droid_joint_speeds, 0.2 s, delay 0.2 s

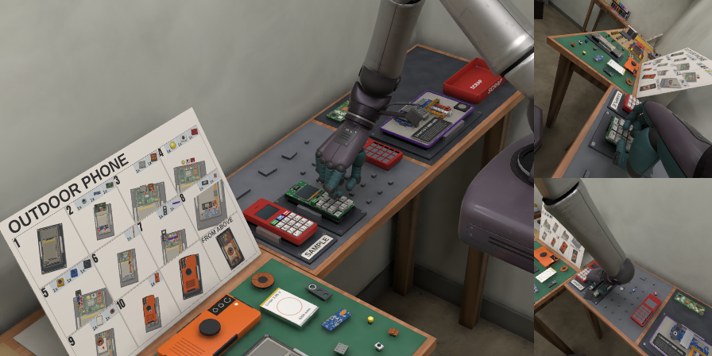R joints 0 52 -15 108 -110 -57 23, 440 44 47, 0 6 -100, 4 100 6, 8, tips 17 31 107, 18 63 108, 7 43 74, -10 40 66, -21 39 59. Torso joints 758. Base. Camera -335 1189 1071, 52 -62 -58, -78 -63 -2

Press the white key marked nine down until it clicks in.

[0.07, 0.02, 0.02, -0.03, 0.02, -0.13, 0.01, 0.92, 0.000, 0.000, 0.000, 0.000, 0.000, 0.000, 0.000, 0.000, 0.000, 0.000, 0.000, 0.000, 0.000, 0.000, 0.000, 0.000, 0.000, 0.000, 0.00]
